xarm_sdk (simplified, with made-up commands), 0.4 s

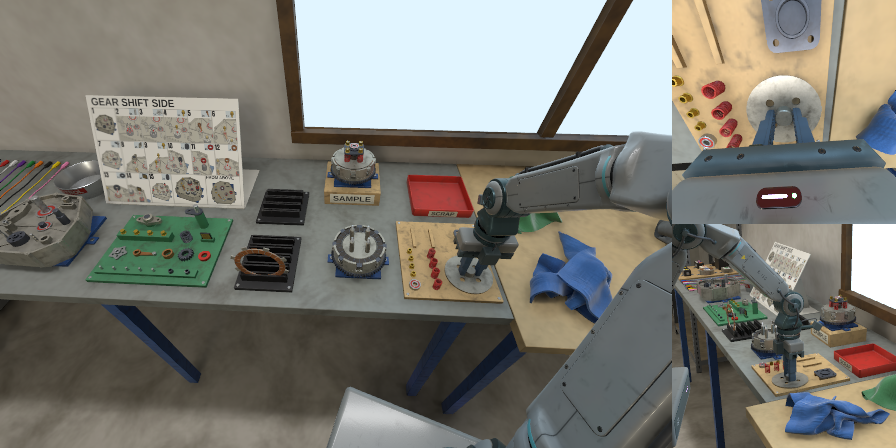R 496 26 29, -1 -1 -100, 30 -96 0, 25. Base. Head 21 46. Camera -1 179 617, 65 24 -72, 35 -94 0
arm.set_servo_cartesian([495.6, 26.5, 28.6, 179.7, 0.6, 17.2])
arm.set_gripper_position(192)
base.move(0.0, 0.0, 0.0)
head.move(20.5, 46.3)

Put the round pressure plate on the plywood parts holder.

arm.set_servo_cartesian([495.6, 26.5, 25.7, 179.7, 0.5, 17.2])
arm.set_gripper_position(285)
head.move(20.4, 46.3)
